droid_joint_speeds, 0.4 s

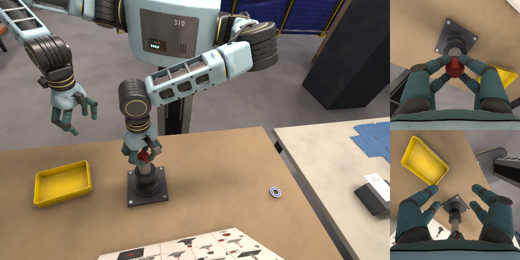R joints 123 53 -125 117 -76 75 72, 423 -212 1081, 0 0 -100, -96 27 0, 59, tips 19 -38 131, 19 38 131, -19 38 131, -19 -38 131. L joints 107 9 -116 82 -69 70 23, 483 1 1041, 0 0 -100, 74 -68 -1, 12, tips 19 13 130, 19 -14 130, -19 -13 130, -19 13 130. Torso joints 801. Base. Camera 814 144 1544, -69 0 -73, -12 99 11

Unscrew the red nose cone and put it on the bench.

[0.00, 0.00, 0.00, 0.00, 0.00, 0.00, 0.00, 0.46, 0.000, 0.000, 0.000, 0.000, 0.000, 0.000, 0.000, 0.000, 0.000, 0.000, 0.000, 0.000, 0.16, -0.08, -0.21, 0.02, 0.22, -0.17, 2.03, 1.00, 0.000, 0.000, 0.000, 0.000, 0.000, 0.000, 0.000, 0.000, 0.000, 0.000, 0.000, 0.000, 0.002, 0.000, 0.000, 0.000]
